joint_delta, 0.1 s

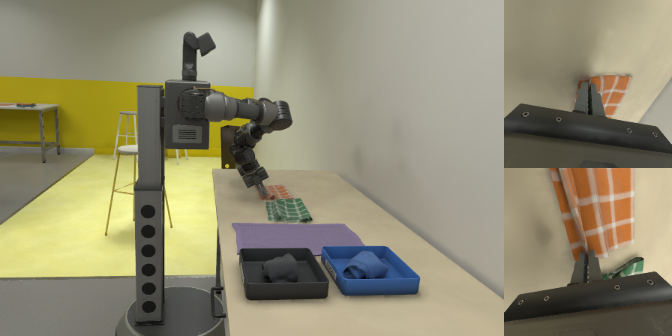R joints 87 -16 -128 113 -75 -42 -46, 406 7 844, 49 7 -87, 87 -1 50, 4. L joints 85 16 -136 134 -75 -62 124, 403 216 845, 50 0 -86, 86 -1 50, 3. Torso joints 781. Base. Camera 56 -1819 1385, 15 96 -22, 99 -14 5

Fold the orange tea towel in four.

R498492498508488499522511 L507470469510494492552512 B500500500
